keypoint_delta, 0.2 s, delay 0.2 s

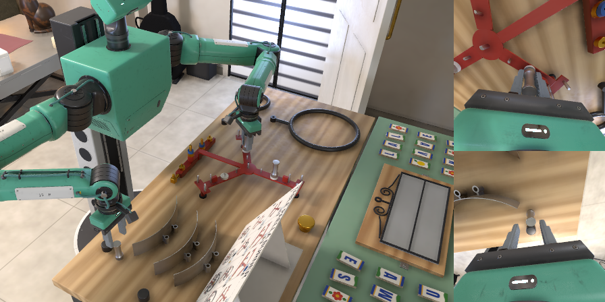R -284 918 763, 0 100 0, -48 0 -88, 44. L 101 929 1218, 0 100 0, -43 0 90, 25. Base. Camera 1006, 2 62 78, 100 -3 0

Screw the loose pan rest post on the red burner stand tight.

R500500500 L499501500535499494466500508 B500500500
